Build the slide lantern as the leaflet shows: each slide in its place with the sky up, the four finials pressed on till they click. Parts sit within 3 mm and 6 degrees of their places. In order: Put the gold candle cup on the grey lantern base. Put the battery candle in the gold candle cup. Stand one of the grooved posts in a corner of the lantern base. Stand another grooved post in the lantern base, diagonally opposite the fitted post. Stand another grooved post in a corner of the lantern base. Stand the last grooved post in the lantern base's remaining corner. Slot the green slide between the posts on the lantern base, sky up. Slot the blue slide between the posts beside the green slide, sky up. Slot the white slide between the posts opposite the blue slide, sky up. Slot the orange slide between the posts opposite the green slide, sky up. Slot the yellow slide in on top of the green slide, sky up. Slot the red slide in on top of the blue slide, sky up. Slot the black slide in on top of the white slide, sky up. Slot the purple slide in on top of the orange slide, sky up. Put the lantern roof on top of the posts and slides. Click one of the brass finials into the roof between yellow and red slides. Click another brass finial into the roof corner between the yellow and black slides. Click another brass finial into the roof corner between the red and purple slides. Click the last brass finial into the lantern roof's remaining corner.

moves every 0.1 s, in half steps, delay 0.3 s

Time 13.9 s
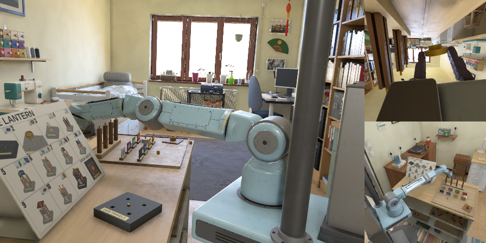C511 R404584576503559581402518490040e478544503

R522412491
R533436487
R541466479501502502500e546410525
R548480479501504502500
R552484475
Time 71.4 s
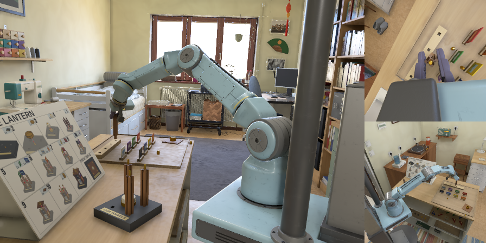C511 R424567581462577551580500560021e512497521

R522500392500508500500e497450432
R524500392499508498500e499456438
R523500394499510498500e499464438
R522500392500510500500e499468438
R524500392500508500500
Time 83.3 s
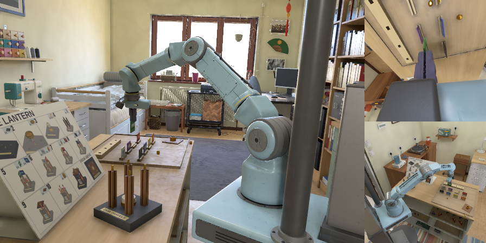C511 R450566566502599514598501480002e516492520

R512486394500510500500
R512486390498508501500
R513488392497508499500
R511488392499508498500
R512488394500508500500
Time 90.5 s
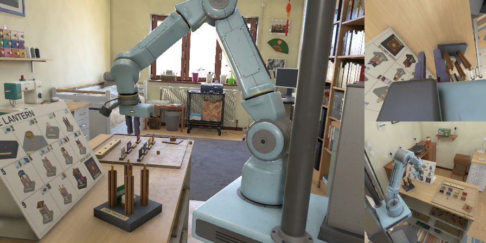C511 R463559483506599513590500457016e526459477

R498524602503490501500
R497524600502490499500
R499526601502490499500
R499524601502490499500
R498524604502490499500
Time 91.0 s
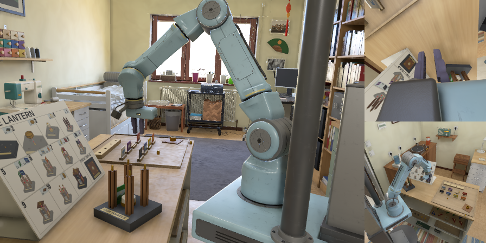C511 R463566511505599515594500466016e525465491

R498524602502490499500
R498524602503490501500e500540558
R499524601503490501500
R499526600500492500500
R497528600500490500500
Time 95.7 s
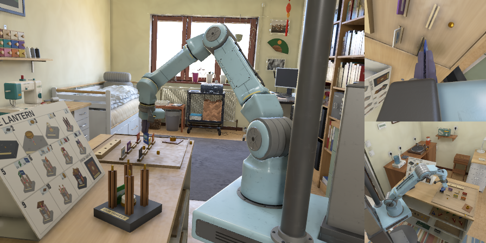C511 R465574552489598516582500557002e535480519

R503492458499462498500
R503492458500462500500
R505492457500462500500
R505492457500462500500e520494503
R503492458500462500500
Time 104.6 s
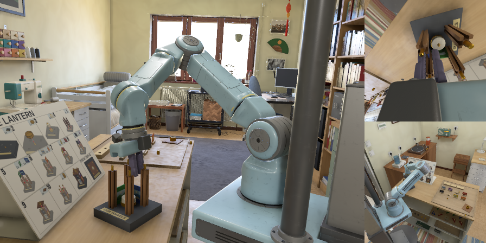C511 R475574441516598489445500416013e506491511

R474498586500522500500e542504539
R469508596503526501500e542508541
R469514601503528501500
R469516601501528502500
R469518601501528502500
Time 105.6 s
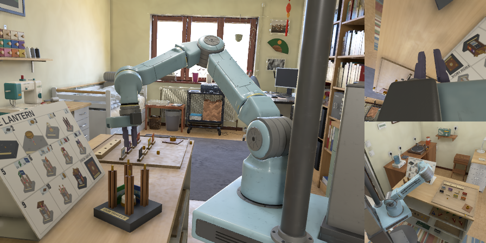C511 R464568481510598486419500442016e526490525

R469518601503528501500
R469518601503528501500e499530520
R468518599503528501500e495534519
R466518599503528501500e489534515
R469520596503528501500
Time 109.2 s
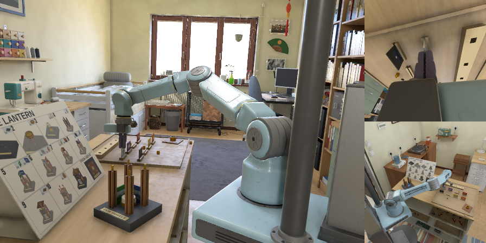C511 R443590547499599486400500510002e521517538

R513466430500534500500e524458490
R514470426500536500500
R515474423500538500500
R514474421500538500500
R514476421497538499500
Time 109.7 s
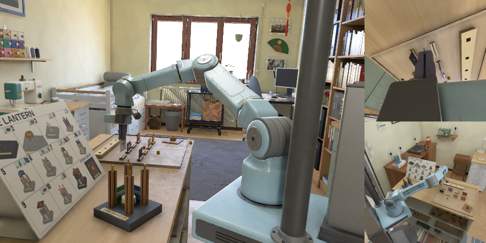C511 R445579535496599487405500530002e526505535

R513478424497538499500
R513478424500538500500e505460474
R514476421500538500500e503460471
R514476421500538500500e501458465
R515478423500538500500
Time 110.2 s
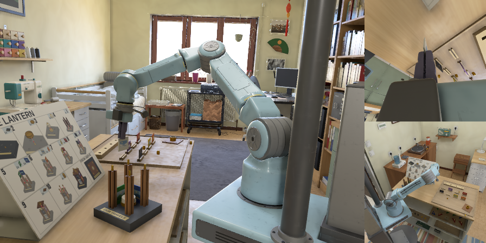C511 R448572514492599489421500561002e529493529

R514476421500540500500
R514476421500540500500
R512478422500538500500
R512478422500538500500
R513476424500538500500e495466448
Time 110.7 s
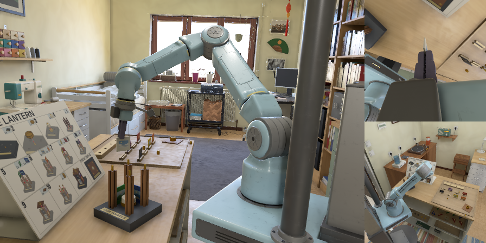C511 R452565492488599493448500585002e529481518

R515476423500538500500
R515478425500538500500
R515478423498538501500
R514476421498538501500
R513478424499536498500
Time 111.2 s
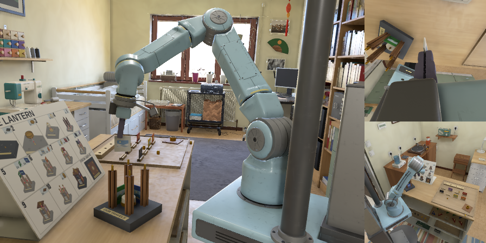C511 R455559471486599498482499598002e528470503

R514480421499538498500
R514482421500538500500
R515488423500538500500e489488446
R514500428500536500500e482494454
R512510437500536500500e479500459
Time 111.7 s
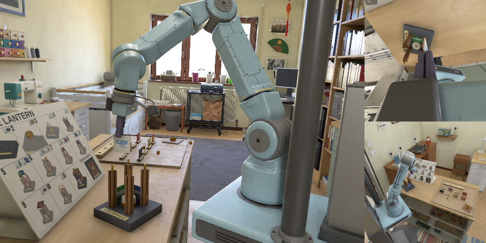C511 R459553449486599502518500598002e527462486

R508518460500530500500
R502520482500522500500
R500514496498512501500
R501508497
hold
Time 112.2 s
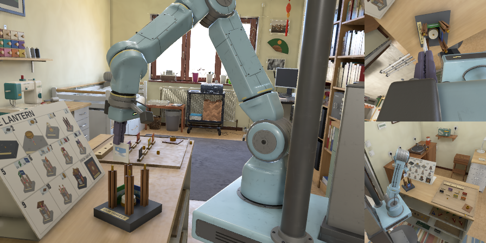C511 R462554432488599507549500587002e522461473

hold
hold
R501508502502500499500
R501518502
R501522502
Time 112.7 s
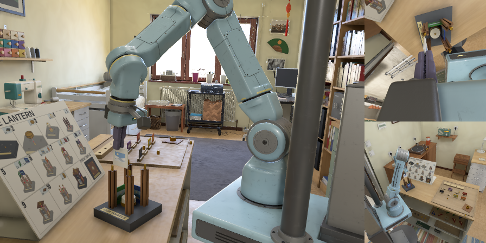C511 R462556431488599507554501584002e521461472

R501518502500502500500
R500516500
R500514500
R500508500
hold
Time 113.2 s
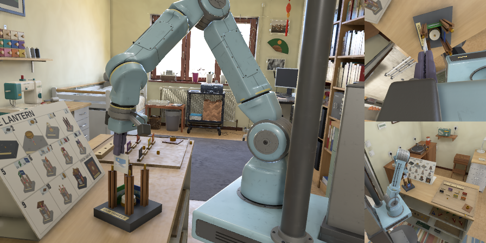C511 R463560431489599508555500584002e518462472

hold
R500516500
R500536500
R498554501
R500562500e454528499
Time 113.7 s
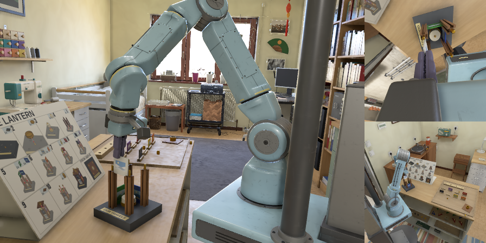C511 R463562431488599508555500584002e517463472

R500564500e454530499
R500560500
R499550498
R500540500
R500528500
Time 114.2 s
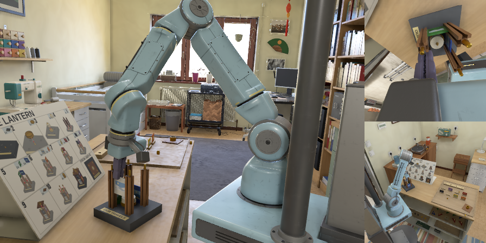C511 R463578431489599508555500584002e507469472

R500518500
R500510500
hold
hold
hold
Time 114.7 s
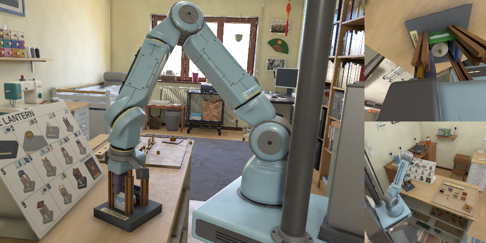C511 R463586431489599508555500584002e501474470

R500500500500500500510
R500500500500500500507
hold
hold
R500490500
R500474500
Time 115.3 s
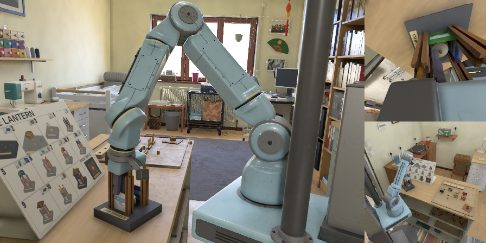C511 R463587431489599508555500584013e501474470

R500454500
R500432500
R500420500500500500503e550466512
R501424504e548470513
R499444524499502498500
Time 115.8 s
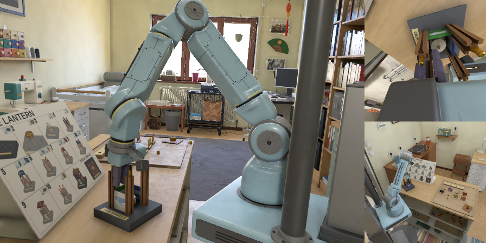C511 R462579431489599508555500584013e504471471

R500464554500506500500
R500486582500510500500
R501498599500514500500
R501504605500518500500e531496541
R502508609503518501500e528500543
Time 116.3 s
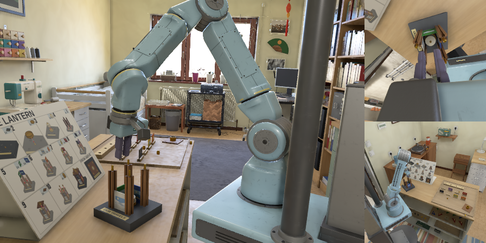C511 R463563439489599508557500582016e518463475

R502510609503518501500
R501510605500518500500
R500510608500518500500
R500512608501518502500
R501512605501518502500
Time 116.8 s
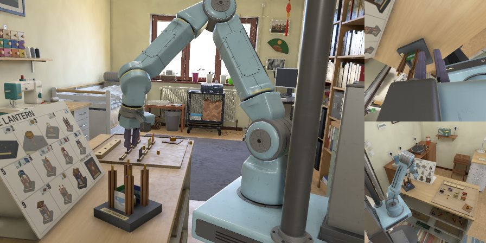C511 R463565468490599511570499572016e526462485

R502510607502518499500e513516544
R501510605502518499500e511518545
R502510607501518502500e511518543
R502510607501518502500e509520544
R502512607503518501500e507524545
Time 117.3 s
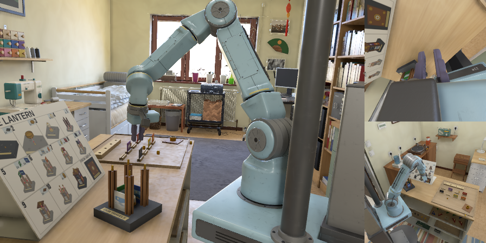C511 R464568498492599513581499559016e531465496

R502512607503518501500
R502510607500518500500
R502510607500518500500
R500510608503518501500
R502510607503518501500
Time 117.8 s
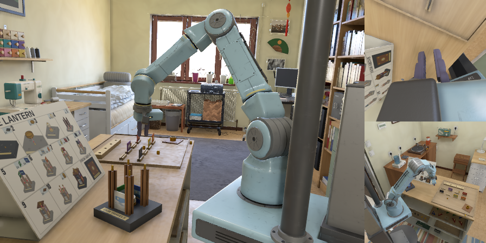C511 R465571527493599515590500544016e533471508

R502510607503520501500e499542546
R501510605501518502500
R502510607500518500500
R501510605502518499500
R499512606503518501500
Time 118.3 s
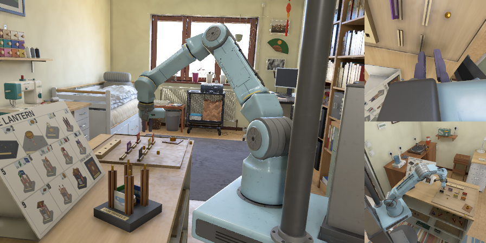C511 R465574556495599517596500528016e533481520

R500512608503518501500
R501510605503518501500
R499512601501516502500
R499514591501516502500
R499514584502516499500
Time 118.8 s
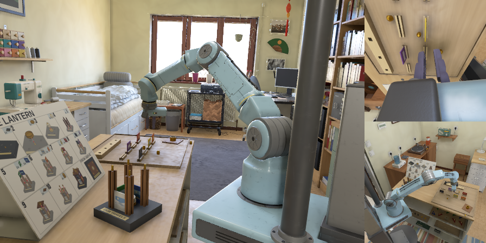C511 R466577588498598518600500510016e528499532

R498514570502514499500
R500518558503514501500
R501520545503512501500
R500522532500512500500
R498518518500508500500
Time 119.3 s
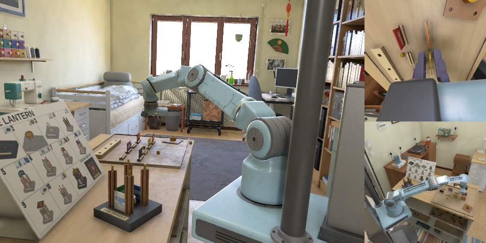C511 R466581608501598518600500497016e521517538

hold
R501500502
hold
hold
R504512500502502499500
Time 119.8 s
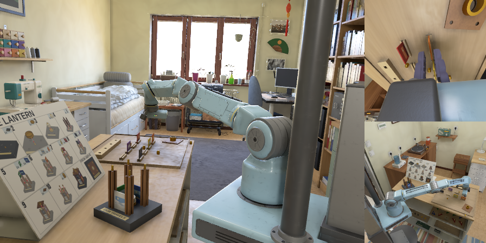C511 R467585614502598519599500490016e514532539

R509524501
R507528502
R504526499
R504520499
R506510500
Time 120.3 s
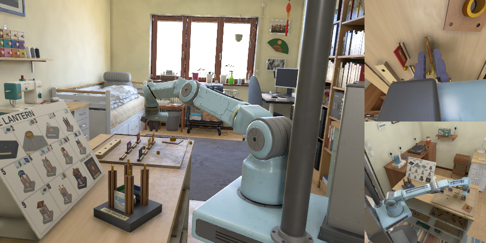C511 R468588614502598519599500489016e516531539

hold
hold
R500500500
R500500500500500500484
hold
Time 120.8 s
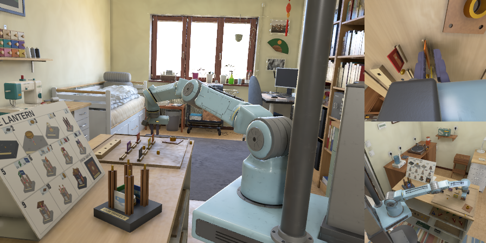C511 R469592614502598519599500489016e517530540

hold
hold
hold
hold
hold
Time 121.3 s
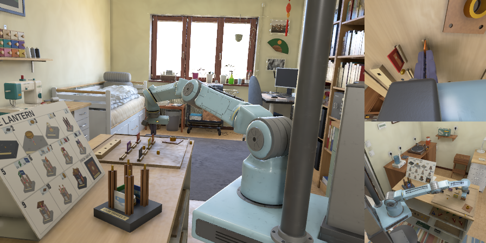C511 R469592614502598519599500489002e517530540

hold
R500484500
R499462498
R500436489500502500500
R502424478500504500500e519436493
R505428459500506500500
R505440442500506500500
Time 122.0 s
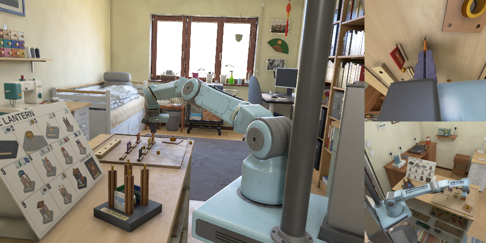C511 R469588614502598519599500489002e517529540

R505452425500506500500
R506464412498506501500
R507474403498506501500
R505482395499508498500
R505486388499508498500
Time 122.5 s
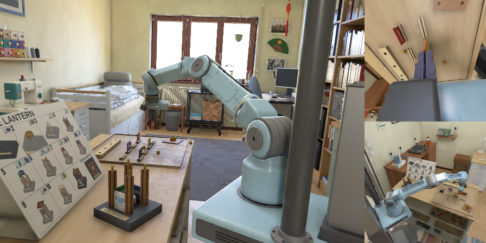C511 R469571601503598520599500484002e525505534

R507488387497508499500e521436451
R508488391498506501500e518444454
R507490392500506500500e512448450
R504490391499508498500
R505490388497508499500
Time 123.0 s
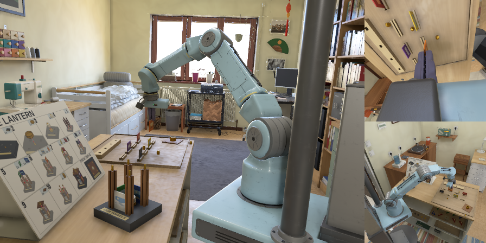C511 R471565572504598519597500477002e532483521

R506488390498508501500
R506488390500506500500
R504488391499506498500
R507488392499508498500e506470450
R506490390498508501500
